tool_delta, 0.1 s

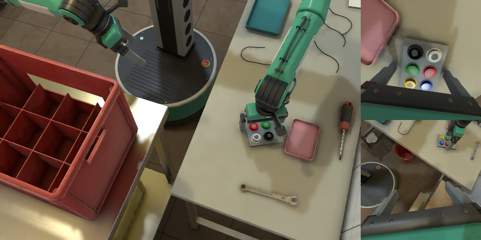R -183 790 625, 53 85 -1, 34 -23 -91, 110. L 192 1021 482, 0 100 0, -99 0 -12, 110. Camera 1041, -6 89 45, 100 7 0

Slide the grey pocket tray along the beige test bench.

R500500500 L499500505500500500500
